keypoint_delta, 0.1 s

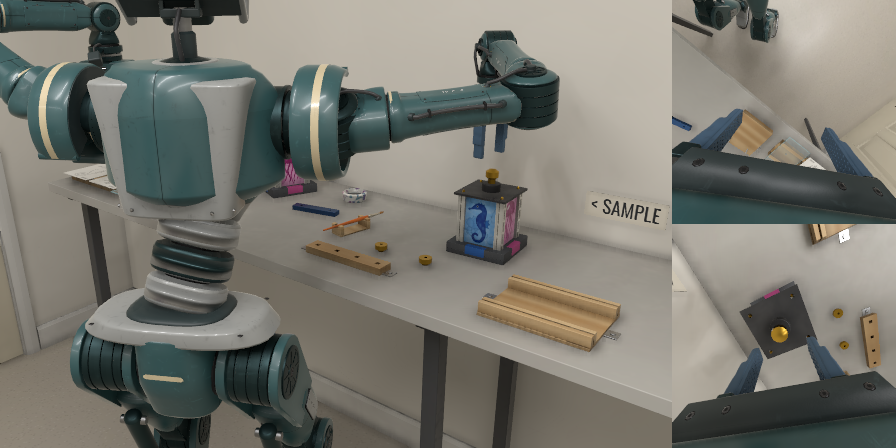R 316 338 1323, 0 100 0, -75 0 -66, 63. L -490 277 1416, 0 100 0, -99 0 17, 110. Base. Camera 562, 0 35 94, 100 1 0

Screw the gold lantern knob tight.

R462476504504500503497500496 L500500500 B500500500
